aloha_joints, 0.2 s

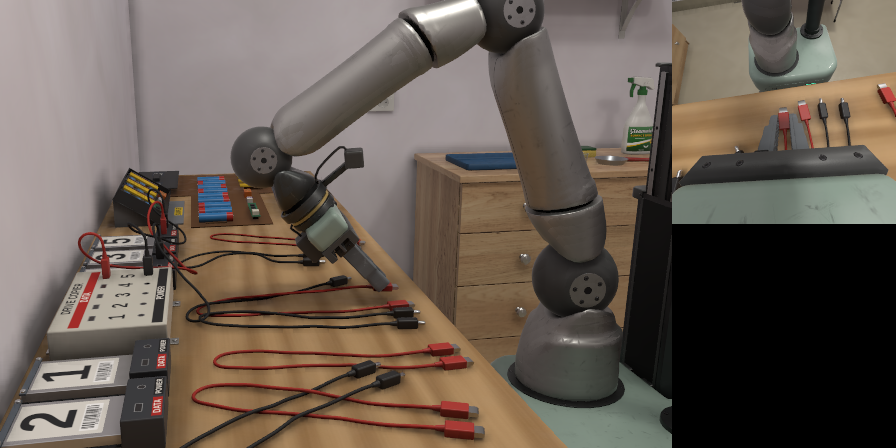R joints 9 14 11 112 1 97 4, 331 6 32, -67 3 -74, 5 100 0, 15. Torso joints 304. Camera 538 867 335, -17 -95 -25, -99 17 0
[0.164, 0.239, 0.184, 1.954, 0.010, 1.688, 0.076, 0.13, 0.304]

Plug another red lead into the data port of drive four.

[0.182, 0.178, 0.173, 1.909, -0.004, 1.661, 0.045, 0.00, 0.304]
